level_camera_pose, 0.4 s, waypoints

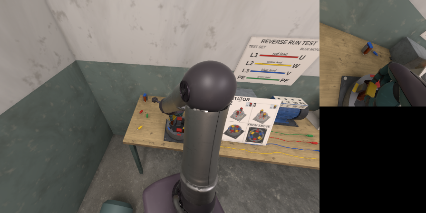R 92 620 506, 0 100 0, 61 0 79, 15, tips 15 26 124, 15 67 125, 6 45 63, -10 43 55, -22 42 51. Camera 735, 0 72 70, 100 0 0
R523655377500600500561500579015t500500500i500500500m500500500r500500500l500500500

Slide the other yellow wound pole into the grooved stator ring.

R523658377500600500562500578000t500516495i502484495l501499501
